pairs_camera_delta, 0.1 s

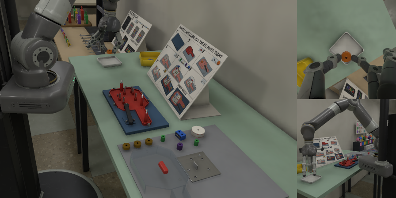R -209 -271 1416, -9 85 51, -94 -24 24, 28, tips 0 -27 175, 30 111 168, 0 24 178, -30 111 168. Base. Camera 1450, 9 -86 -51

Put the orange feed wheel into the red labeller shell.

position x=+2 y=-23 z=-14 rotation rx=-0.3 ry=+0.0 rz=+0.1 grip=-15 thumb thumb_x=+0 thumb_y=+6 thumb_z=-2 index index_x=+0 index_y=-8 index_z=+5 middle middle_x=+0 middle_y=-8 middle_z=-2 ring ring_x=+0 ring_y=-8 ring_z=+5 | base forward=+0 left=+0 turn_left=+0.0
